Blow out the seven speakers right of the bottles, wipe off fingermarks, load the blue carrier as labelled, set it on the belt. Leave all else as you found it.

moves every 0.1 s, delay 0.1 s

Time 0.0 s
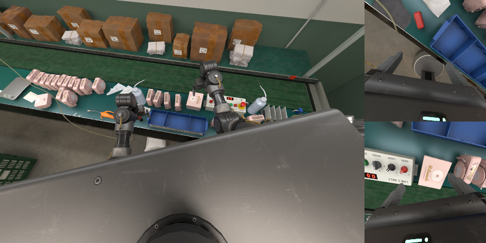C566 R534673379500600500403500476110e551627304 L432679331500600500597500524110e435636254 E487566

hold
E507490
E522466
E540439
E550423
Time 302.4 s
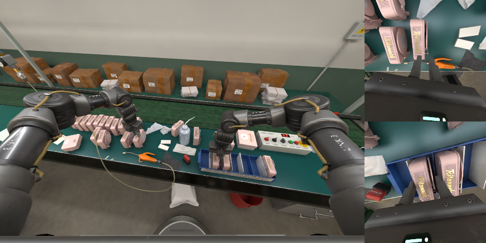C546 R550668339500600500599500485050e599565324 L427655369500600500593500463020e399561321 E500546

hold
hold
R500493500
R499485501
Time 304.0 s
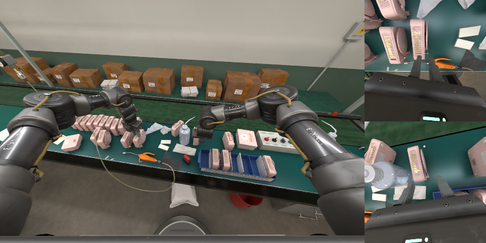C546 R527656370504586550600500492056e576561330 L427655369500600501593500463020e399561321 E500546

R494502508
hold
hold
hold
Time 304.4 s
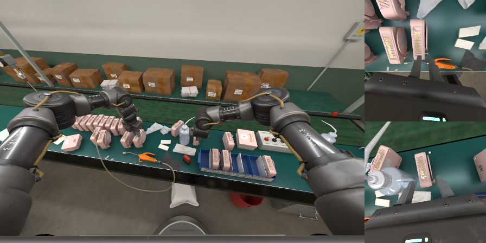C546 R524657374504584554600500493056e573563330 L427655369500600501593500463020e399561321 E500546

R501503502
R501507505
R501512507
R501514509
R501516509
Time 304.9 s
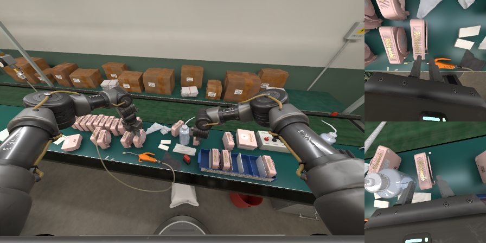C546 R525660376504584554600500493056e572565330 L427655369500600501593500463020e399561321 E500546

R501515509
R501513508
R501509506
R500505504
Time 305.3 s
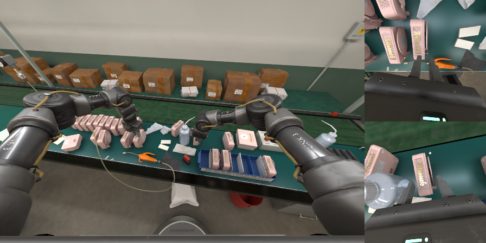C546 R525666379504584554600500493056e571569329 L427655369500600501593500463020e399561321 E500546

hold
R500500500
hold
R500500500500500500494
R500500500
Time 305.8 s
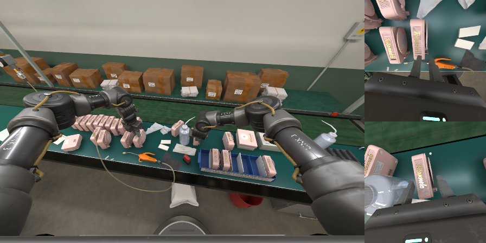C546 R525667381504584554600500493056e571570329 L427655369500600501593500463020e399561321 E500546

R500500500500500500494
R500499499500500500494
hold
R500500500500500500494
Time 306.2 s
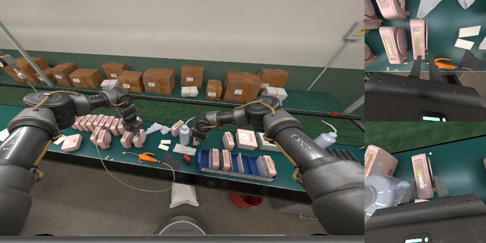C546 R525667380504584554600500493044e570570329 L427655369500600501593500463020e399561321 E500546

hold
R500500500500500500494
hold
hold
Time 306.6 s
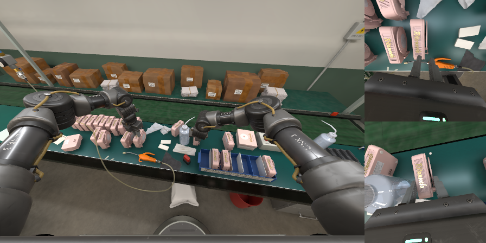C546 R525667381504584554600500493041e570570329 L427655370500600501593500463020e399561321 E500546

hold
hold
R500494500
R500486500
R500472501
